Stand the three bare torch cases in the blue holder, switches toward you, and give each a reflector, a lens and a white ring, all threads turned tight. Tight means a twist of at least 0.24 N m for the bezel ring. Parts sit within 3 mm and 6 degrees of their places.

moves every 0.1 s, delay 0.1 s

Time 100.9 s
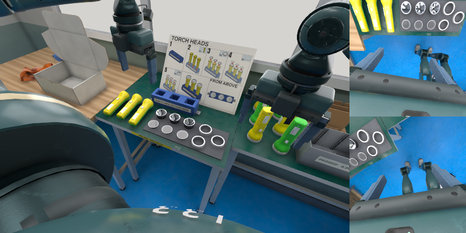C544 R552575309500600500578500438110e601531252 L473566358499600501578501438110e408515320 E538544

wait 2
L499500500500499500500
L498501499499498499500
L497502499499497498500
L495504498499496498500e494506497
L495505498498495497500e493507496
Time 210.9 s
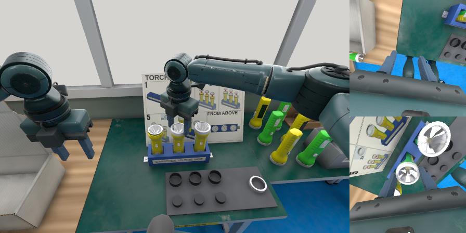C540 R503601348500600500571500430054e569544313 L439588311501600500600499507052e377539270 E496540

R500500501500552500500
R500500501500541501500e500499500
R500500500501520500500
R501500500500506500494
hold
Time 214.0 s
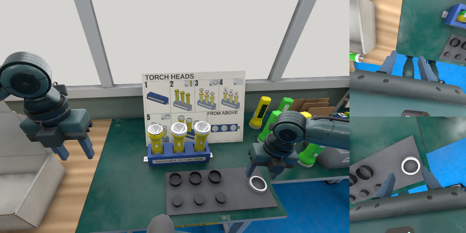C540 R570627319500600500600500495064e625551273 L439588311501600500600499507052e377539270 E496540

R503508499
R500502500500498500500
hold
hold
R500507500e498500503
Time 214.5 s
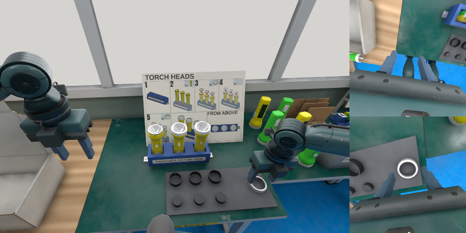C540 R571631319500600500600500508064e625552272 L439588311501600500600499507052e377539270 E496540

R500514500e497501505
R500516500
R500514500
R500508500
hold
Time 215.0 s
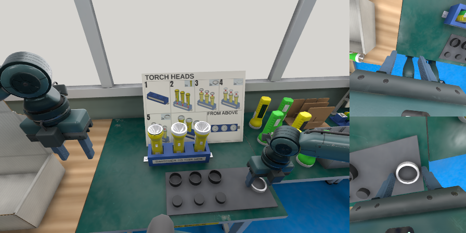C540 R571637319500600500600500507064e624553274 L439588311501600500600499507052e377539270 E496540

R500500500
hold
R500500500500500500494
hold
R500500500500500500494
hold
R500500500500500500494
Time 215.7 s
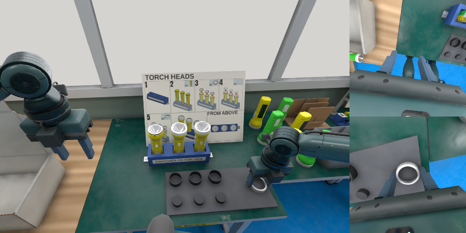C540 R571638319500600500600500507055e624553274 L439588311501600500600499507052e377539270 E496540

hold
R500498500500499500494
R499486500501492501500
R497473501502484502500
R489462504502478503500
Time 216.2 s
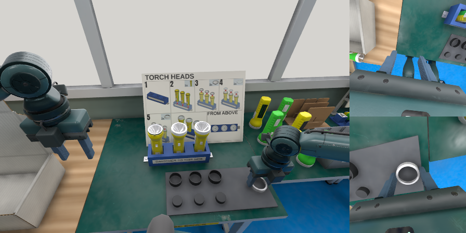C540 R571635319499600501599501512054e624553273 L439588311501600500600499507052e377539270 E496540

R480458507502476503500
R471458511502476502500
R466460512502477502500
R464461512502477502500e485487525
R463461512502477503500
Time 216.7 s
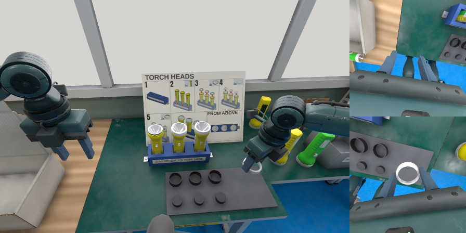C540 R559613323494600504584503554054e622547277 L439588311501600500600499507052e377539270 E496540

R462461513502477503500
R462464513502478503500
R459472513502480502500
R456483514502481502500
R454492515502482502500e466495528
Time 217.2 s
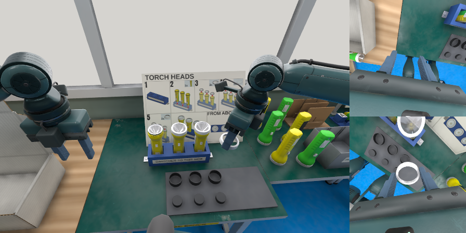C540 R537593330487599503554504584054e610541292 L439588311500600500600500507052e377539270 E496540

R454498515502484502500e464498526
R454501515502485502500e464501523
R454502515502485502500e461501521
R454501515502485502500e460500518
R455501515502485502500
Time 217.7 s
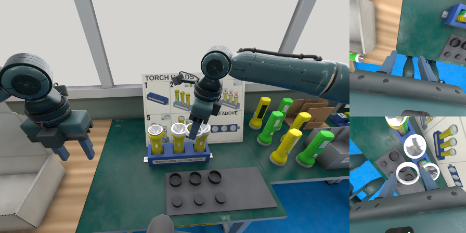C540 R509592339483599501522503598054e585540308 L439588311500600500600500507052e377539270 E496540

R455501515502485502500
R456501515502486502500
R463501512502488502500
R473501509501491502500
R487501505
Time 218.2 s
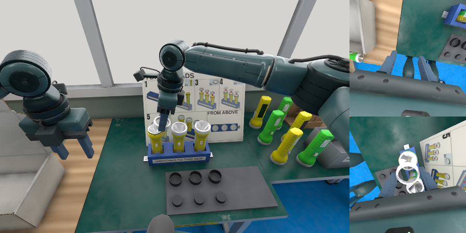C540 R488591346480598499497501600054e566541313 L439587311501600500600499507052e377539270 E496540

hold
hold
hold
R500509499
R499517499
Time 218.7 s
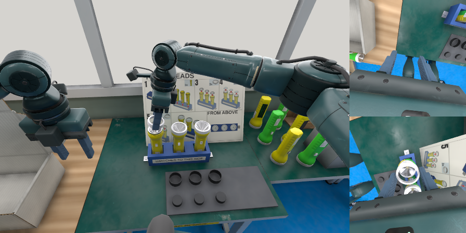C540 R484591347479598498494500600054e563542314 L439587311501600500600499507052e377539270 E496540

R497513499e498503500
R496505499
R497501500501500498500
R499502500501500495500
R500502500501500491500
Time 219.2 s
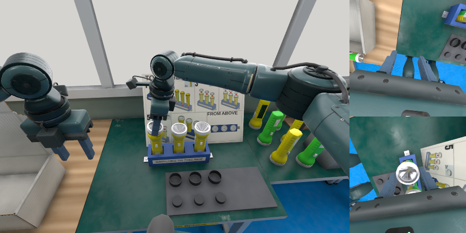C540 R483598347480598499494500600054e561544314 L439588311501600500600499507052e377539270 E496540

R500503500501500489500
R502501500500500492500
R504501500
R503501500500500503500
R501502499500500506500
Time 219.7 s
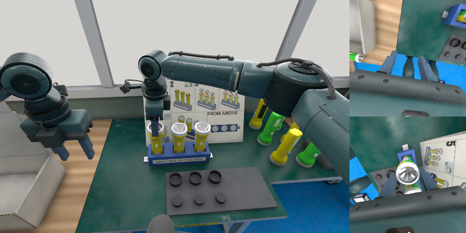C540 R484599347494600499494500600054e555542314 L439588311501600500600499507052e377539270 E496540

R498501499
R496501500
R496501500
R498501500500500498500
R501502500500500493500
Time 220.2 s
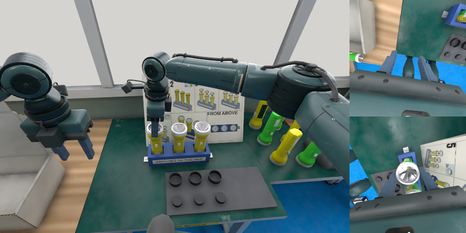C540 R483599346489599499494500600054e556544314 L439588311501600500600499507052e377539270 E496540

R501503500501500489500
R500502500501500492500
hold
hold
hold
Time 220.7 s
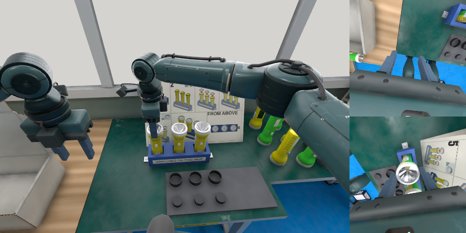C540 R483600346500600500494500600054e551542314 L439588311501600500600499507052e377539270 E496540

hold
R500500500500520500500
R500500500501541500500e499495500
R500500501501548500500
R500500501500548500500
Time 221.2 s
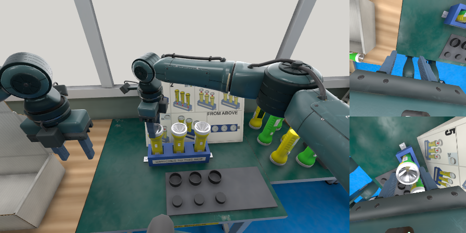C540 R483600346500600500524500597054e551541314 L439588311501600500600499507052e377539270 E496540

R500500501500549500500
R500500500501549500500e500498500
R500500500501549500500
R500500500501549501500e502497500
R501500500500549501500
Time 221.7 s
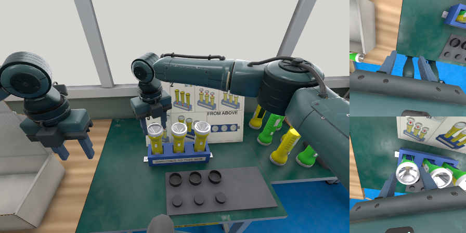C540 R483600346501600500595499530054e551541314 L439588311501600500600499507052e377539270 E496540

R500500500500548501500
R500500500500548501500e501497500
R500500500500549501500
R499500500500549501500
R499500500500548500500
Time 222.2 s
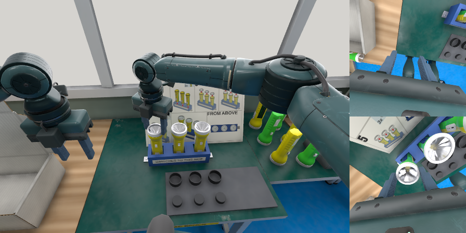C540 R483600346500600500581500442054e551540314 L439588311501600500600499507052e377539270 E496540

R499500500501549500500e498496500
R500500500501549501500
R500500501501548501500
R500500501501546501500e498497501
R499500501501528500500
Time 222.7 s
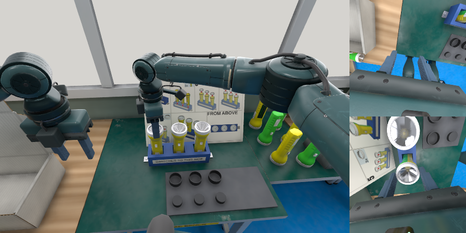C540 R483600346500600500512500401054e551539314 L439588311501600500600499507052e377539270 E496540

R500500501501510500500
hold
hold
R500500501500500500510
R500500501500500500507
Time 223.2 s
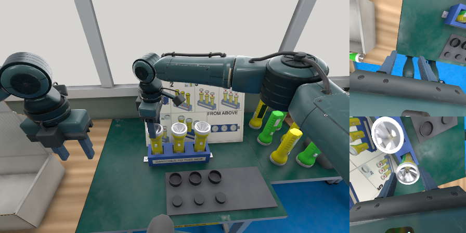C540 R483600346500600500486500401054e551538314 L439588311501600500600499507052e377539270 E496540

hold
hold
R500500500501496499500
R500500500500477499500
R500500499500457500500
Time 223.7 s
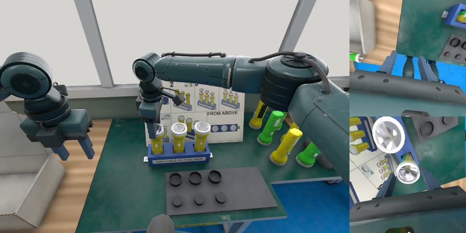C540 R483600347500600500489500401061e551539314 L439588311501600500600499507052e377539270 E496540

R500500500500448500500e501500500
R500501500500446500500
R499500500499446500500
R500500500499445500500
R500500500500445500500e500499500
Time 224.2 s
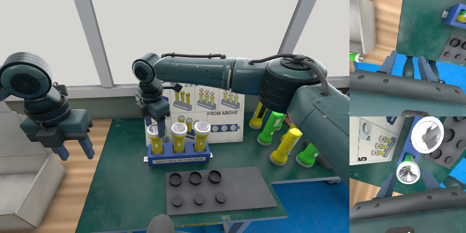C540 R483600346500600500580500440061e551541314 L439588311501600500600499507052e377539270 E496540

R500500500500446500500
R500500500500446500500
R500501500500446500500
R500500500500446499500e501500499
R500500500500446499500
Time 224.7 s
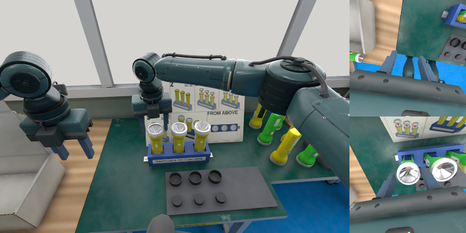C540 R483600346499600500596500529061e551541314 L439588311501600500600499507052e377539270 E496540

R500500500500446500500
R500500500500446500500e501499500
R500500500500446500500
R500500500500446499500
R500500500500446499500
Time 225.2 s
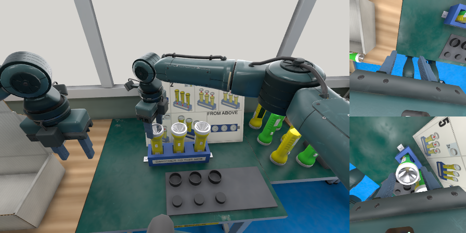C540 R483600346500600500514500599061e551542314 L439588311501600500600499507052e377539270 E496540

R499500500499446500500e501500499
R500500500499446500500
R500500500500446500500
R500500499500445500500
R501500500500446500500e501500500
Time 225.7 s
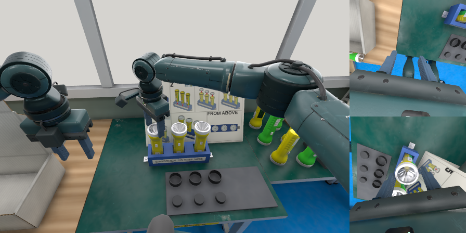C540 R483600346500600500429500570061e551543314 L439588311501600500600499507052e377539270 E496540

R500500500500446500500
R500500500500446500500
R500500500500446500500e499498500
R500500500500446500500
R500499500500446500500
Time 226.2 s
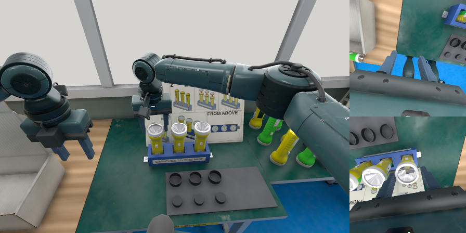C540 R483600346500600500406500465061e551542314 L439588311501600500600499507052e377539270 E496540

R500500500500450500500
R500500500500469500500
hold
R500500500500499500500
hold
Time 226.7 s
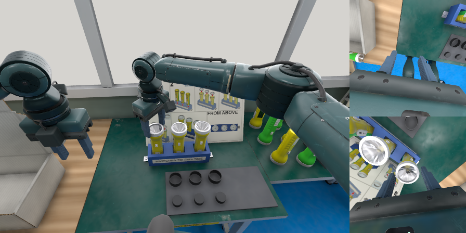C540 R483600346500600500441500419061e551543314 L439588311501600500600499507052e377539270 E496540

R500501500500500500494
hold
R500500500500500500494
R500500500500500500494
hold
R500500500500500500494
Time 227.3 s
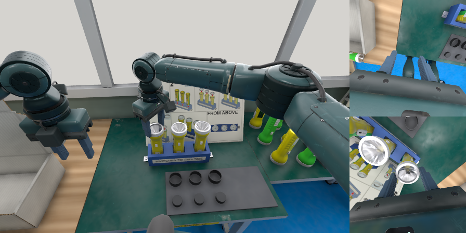C540 R483600346500600500441500419055e551543314 L439588311501600500600499507052e377539270 E496540

R500500500500504500500
R500500500500522500500e499496500
R500500500500541500500
R500500500500550500500
R500500500500551500500e499497500
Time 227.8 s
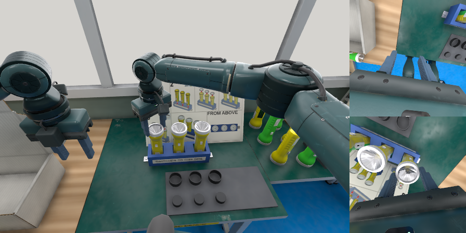C540 R483600346500600500418500442054e551543314 L439588311501600500600499507052e377539270 E496540

R499500500500551500500
R499500500501551500500
R500500500501552500500
R500500500500552501500
R500500500500551501500e501497500
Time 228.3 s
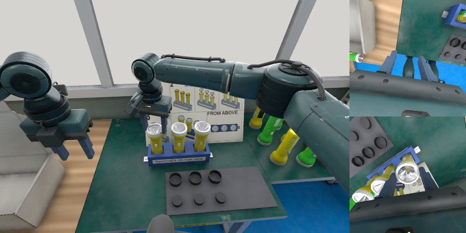C540 R483600346501600500411501545054e551543314 L439588311501600500600499507052e377539270 E496540

R499500500501551501500
R499500500501551500500
R499500500501551501500
R500500501501552501500e502498500
R500500501500552501500
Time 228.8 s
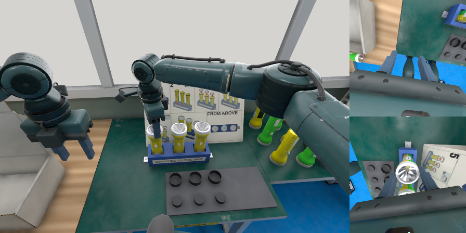C540 R483601346500600500477500597054e551543314 L439588311501600500600499507052e377539270 E496540

R500500501500551500500
R500500501501551500500e499496500
R500500500501551500500
R500500500501552500500
R500500501500551500500
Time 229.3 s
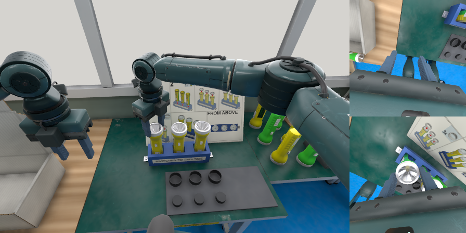C540 R483600346500600500568500573054e551541314 L439588311501600500600499507052e377539270 E496540

R500500501500551500500e501497499
R500500500500552500500
R500500500501551500500
R500500500501551501500e502498500
R500500500500552501500
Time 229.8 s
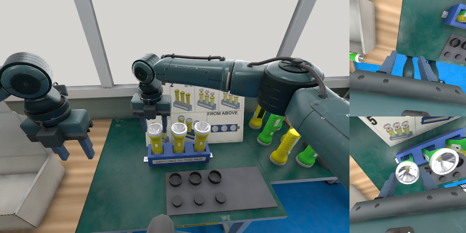C540 R483601346501600500597499475054e551541314 L439588311501600500600499507052e377539270 E496540

R500500500500552501500
R500500500500552500500e499496500
R500500500500552500500
R499500500501549500500
R500500500501530500500
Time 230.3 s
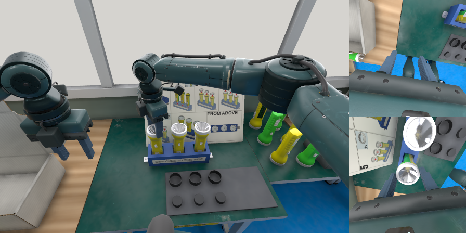C540 R483601346500600500534500406054e551540314 L439588311501600500600499507052e377539270 E496540

R500500501500511500500
hold
R500500501500501500494
R500500500500501500521
hold
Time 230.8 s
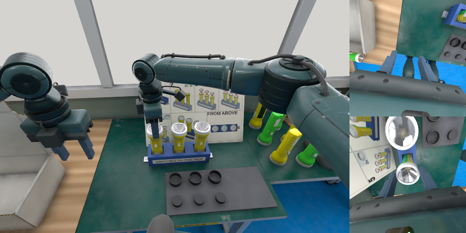C540 R483601346500600500518500402054e551540314 L439588311501600500600499507052e377539270 E496540

hold
hold
hold
hold
R500498500
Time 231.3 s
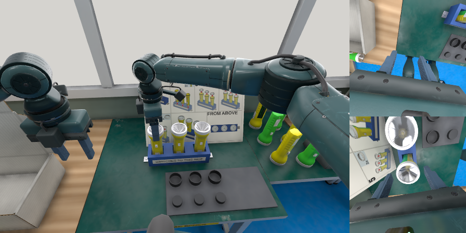C540 R483601346500600500517500401075e551540314 L439588311501600500600499507052e377539270 E496540

R500488500
R501478498e502486499
R508472488e513482499
R515472476e526481498
R520476467
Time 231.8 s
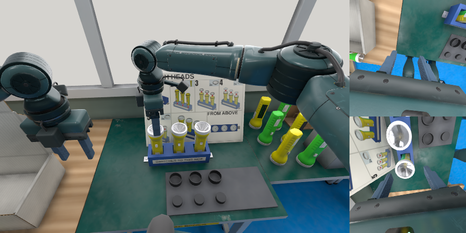C540 R486591343500600500517500401075e553535313 L439588311501600500600499507052e377539270 E496540

R523481462
R524484461
R523485462
R519488469
R513492479
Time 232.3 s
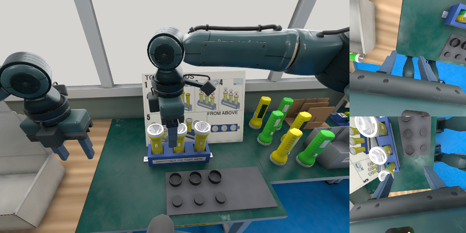C540 R499580321500600501517501401075e573527310 L439588311501600500600499507052e377539270 E496540

R506496490499500500500
R502499497
Re501497499
hold
hold
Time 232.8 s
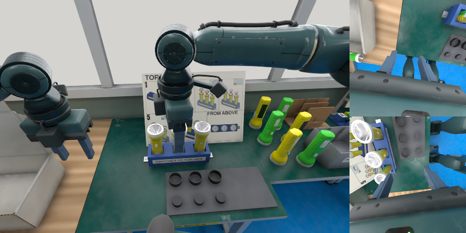C540 R500579319500600500517500401075e575525309 L439588311501600500600499507052e377539270 E496540

hold
hold
hold
hold
hold
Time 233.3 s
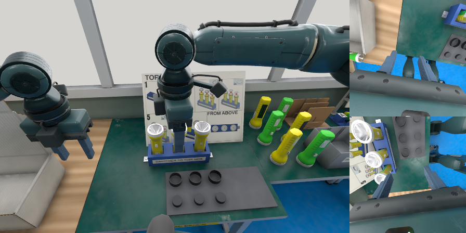C540 R500579319500600500517500401075e575525309 L439588311501600500600499507052e377539270 E496540

hold
hold
hold
hold
hold
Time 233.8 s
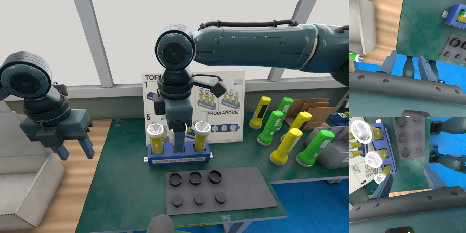C540 R500579319500600500517500401075e575525309 L439588311501600500600499507052e377539270 E496540

done
